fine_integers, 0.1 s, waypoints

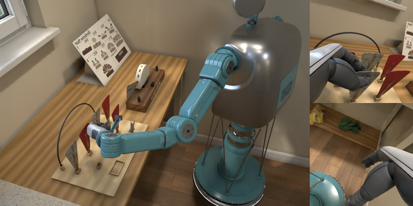R 223 -82 693, -36 19 -91, 92 26 -30, 96, tips 15 -12 123, 21 106 124, 4 106 125. L 309 671 985, 40 -72 -57, -87 -50 3, 4, tips 15 -37 124, 21 -56 126, 4 -57 125. Base. Camera -353 1062 1736, 53 -55 -65, -73 -68 -2
22331,-8205,69305,-16963,-21374,1010,9600,1504,-1202,12308,2121,10564,12425,404,10633,12533,30908,67059,98493,21078,-11946,10765,450,1548,-3662,12441,2117,-5569,12572,428,-5653,12522,0,0,0

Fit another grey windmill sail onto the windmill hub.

22306,-8210,69244,-16963,-21374,1010,9600,1500,-1198,12309,2123,10560,12426,403,10630,12534,30908,67060,98091,21099,-11941,10749,0,1552,-4274,12444,2116,-5131,12563,427,-5002,12530,-39,11,-2
